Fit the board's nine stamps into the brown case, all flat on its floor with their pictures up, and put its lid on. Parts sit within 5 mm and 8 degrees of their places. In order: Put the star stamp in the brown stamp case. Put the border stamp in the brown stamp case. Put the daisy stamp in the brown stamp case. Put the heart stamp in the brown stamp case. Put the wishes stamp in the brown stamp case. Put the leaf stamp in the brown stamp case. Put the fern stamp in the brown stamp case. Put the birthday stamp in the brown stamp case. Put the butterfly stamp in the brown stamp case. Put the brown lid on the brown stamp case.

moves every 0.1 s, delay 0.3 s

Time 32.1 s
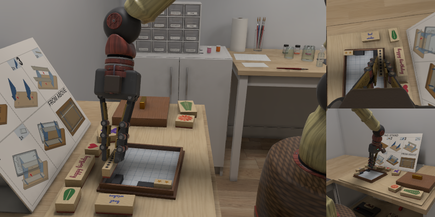C521 R475589409494593463401499514017e564464437

R501502501
R501503501
R501504501
hold
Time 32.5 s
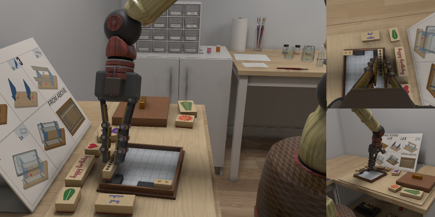C521 R475590409494593463401499514017e564464437

hold
hold
R501501500
R501504499
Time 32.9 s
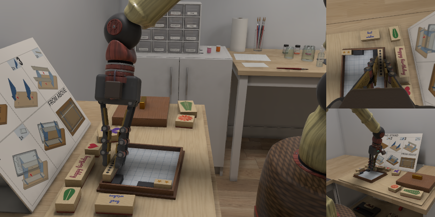C521 R475592409494593463401500514017e563465437

R502505499
R502503500500500500510
R502500500500500500507
hold
